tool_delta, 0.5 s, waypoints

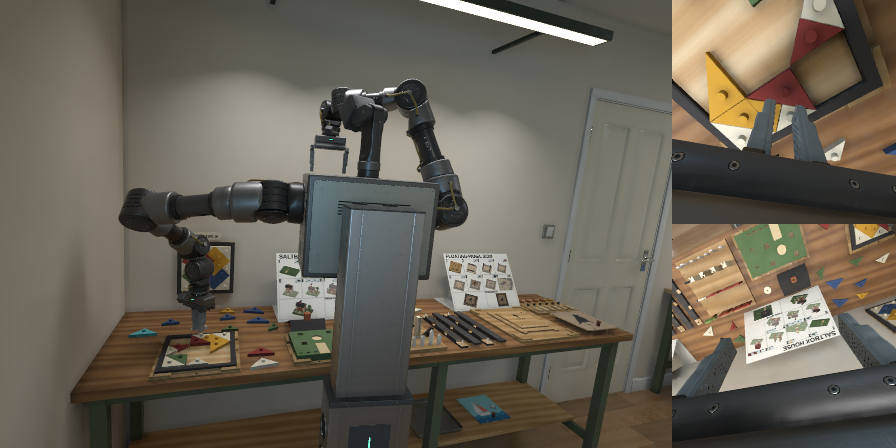R -31 -18 1299, 0 100 0, -98 0 -17, 110. L -440 561 1144, 0 100 0, -87 0 49, 20. Base. Camera 1434, 1 14 99, 100 -8 0

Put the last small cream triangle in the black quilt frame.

R500500500 L410607514499500564500 B500500500
